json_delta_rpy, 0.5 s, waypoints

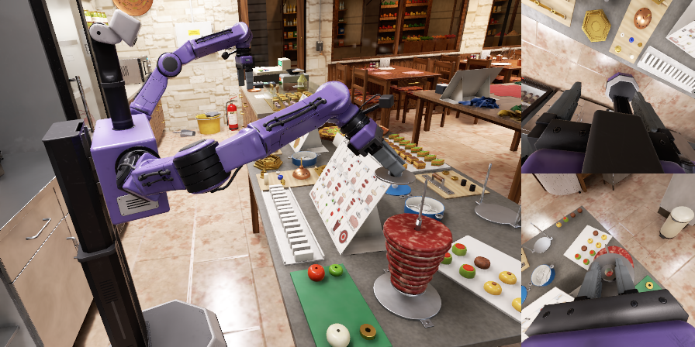R 621 -556 381, 52 -51 -69, -70 -71 0, 27. L 577 317 457, 0 0 -100, 0 -100 0, 94. Base. Camera 85 -1065 693, 33 85 -42, 92 -39 -6

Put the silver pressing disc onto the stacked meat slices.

{"right": {"position": {"x": 43.5, "y": -41.5, "z": 9.2}, "grip": 0.00}, "left": {"position": {"x": -0.1, "y": 0.3, "z": 0.0}}, "base": {"forward": 0.0, "left": 0.1, "turn_left": 0.0}}
